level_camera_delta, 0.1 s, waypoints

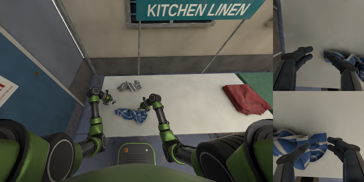R 73 839 356, -1 100 5, 98 0 18, 46, tips 0 -32 145, 12 31 147, -12 31 147. L -253 791 407, 0 99 10, 100 0 4, 30, tips 0 24 146, 12 -23 146, -12 -23 146. Base. Head 0 55. Camera 1678, 0 82 57, 100 0 0

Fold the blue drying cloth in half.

R500508499499490497492t500505499i500495499m500496499 L500499500501499500501t500500500i500500501m500499500 B500500499 E500499
